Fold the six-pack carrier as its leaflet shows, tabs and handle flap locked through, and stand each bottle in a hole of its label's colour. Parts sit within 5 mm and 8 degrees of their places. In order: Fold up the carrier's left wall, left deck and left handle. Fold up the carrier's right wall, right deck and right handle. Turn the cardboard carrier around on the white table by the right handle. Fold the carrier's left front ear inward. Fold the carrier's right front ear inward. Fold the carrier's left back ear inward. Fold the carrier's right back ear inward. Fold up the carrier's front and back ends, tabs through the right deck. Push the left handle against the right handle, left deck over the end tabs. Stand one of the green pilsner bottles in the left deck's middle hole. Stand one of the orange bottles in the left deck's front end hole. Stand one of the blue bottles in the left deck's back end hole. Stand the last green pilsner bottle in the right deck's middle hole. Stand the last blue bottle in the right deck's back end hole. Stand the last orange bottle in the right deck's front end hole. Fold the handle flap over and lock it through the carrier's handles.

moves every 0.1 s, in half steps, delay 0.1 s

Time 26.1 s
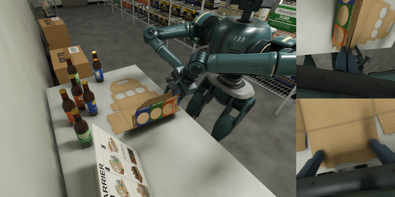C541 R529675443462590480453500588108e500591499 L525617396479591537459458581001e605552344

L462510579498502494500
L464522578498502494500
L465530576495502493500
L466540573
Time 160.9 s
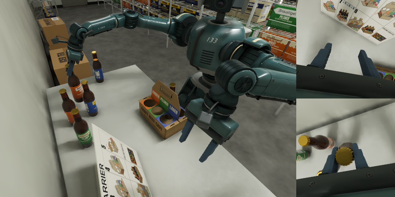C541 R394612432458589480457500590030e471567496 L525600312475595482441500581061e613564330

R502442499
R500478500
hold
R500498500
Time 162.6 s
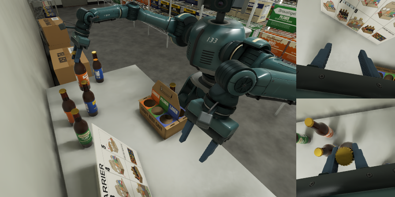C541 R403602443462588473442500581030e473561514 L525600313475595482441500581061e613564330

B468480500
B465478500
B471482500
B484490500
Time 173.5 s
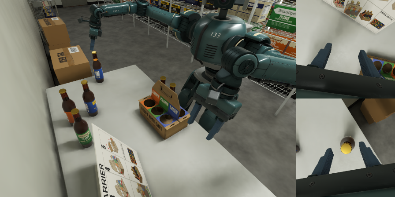C541 R406613505469595495484500599059e486564549 L534600329475595482441500581061e621564346

R497568499
R499556498498500501492
R502548499
R501542502
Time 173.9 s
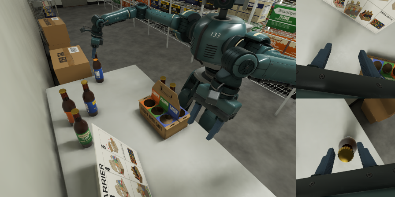C541 R406627505469595495484500599050e485569550 L534600329475595482441500581061e621564346

R500524500
R500508500
hold
R500500500500500500470
hold
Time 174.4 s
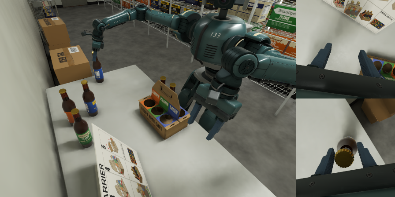C541 R406632505469595495484500599050e485571550 L534600329475595482441500581061e621564346

hold
hold
hold
hold
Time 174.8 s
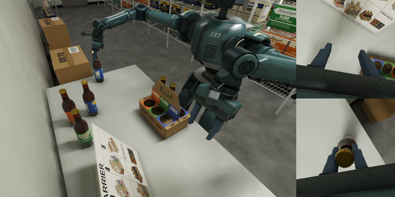C541 R406632505469595495484500599029e485571550 L534600329475595482441500581061e621564346

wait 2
R500494500
R500470500e501482497
R500440500
R499412498
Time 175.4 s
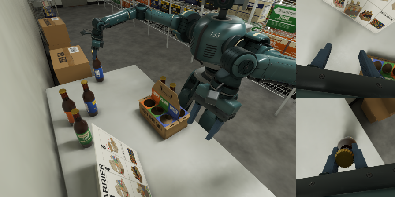C541 R406628505470595495484500599029e485570550 L534600329475595482441500581061e621564346

R502400499
R500396500
R499406498
R501442497
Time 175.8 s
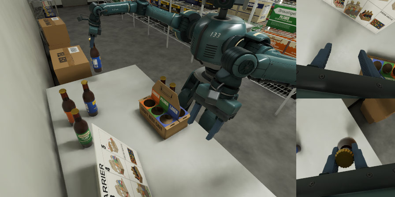C541 R406608505470595495484500599029e486563549 L534600329475595482441500581061e621564346

R502478499500500500500
hold
hold
hold
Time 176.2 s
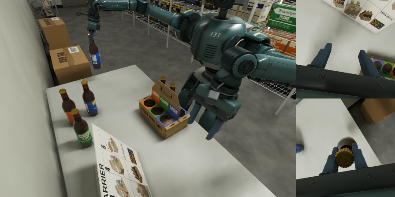C541 R406603505470595495484500599029e486561547 L534600329475595482441500581061e621564346

hold
R502496499
hold
R502494499
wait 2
R502496499
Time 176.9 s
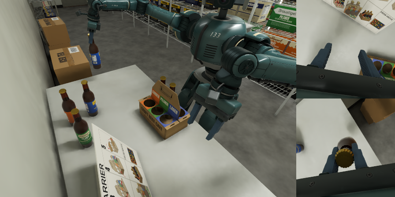C541 R406603505470595495484500599029e486560547 L534600329475595482441500581061e621564346

R524496490500498500500
R564496473500496500500
R594494460500494500500
R602494459500494500500e524492540
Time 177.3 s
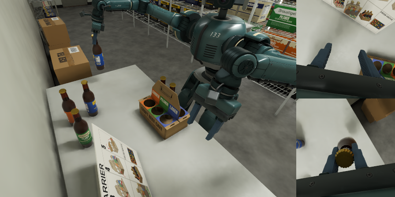C541 R415603501470595495482500598029e488560551 L534600329475595482441500581061e621564346

R599496458500494500500e520492531
R599498458500494500500e514496522
R600498460499494498500e512494517
R602498459499494498500e508492509
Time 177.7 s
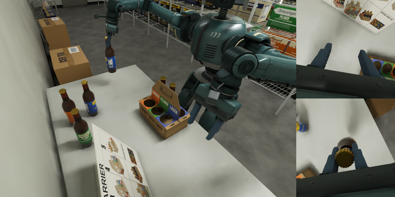C541 R437603491469595493477500597029e492559559 L534600329475595482441500581061e621563346

R601496457500494500500e504490500
R599496458500494500500e503484492
R599496458500492500500
R599498458501492497500
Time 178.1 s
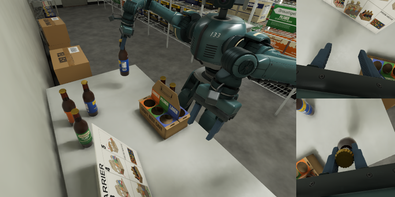C541 R459603482470595491473500596029e493557560 L534600329475595482441500581061e621564346

R599498458501494497500
R599496456500494500500
R600496455500494500500e496460456
R599496458500494500500e498456449
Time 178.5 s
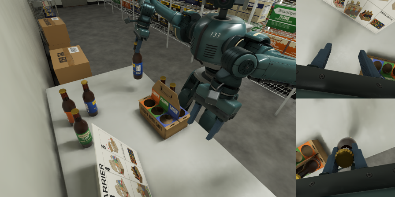C541 R481603472471595490468500595029e492552554 L534600329475595482441500581061e621564346

R598498459500494500500e498456440
R599498456500494500500e503454429
R599498456500494500500e508452421
R599496458500494500500e514452416
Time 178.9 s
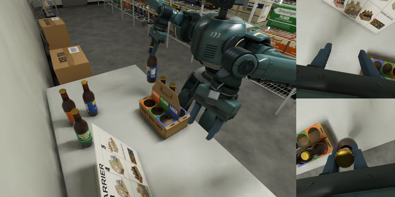C541 R503603462471595489463500593029e492542540 L534600329475595482441500581061e621564346

R598496459500494500500e521454411
R597498457500494500500e528456408
R600498455499492498500e537458404
R599496456499492498500e545464407
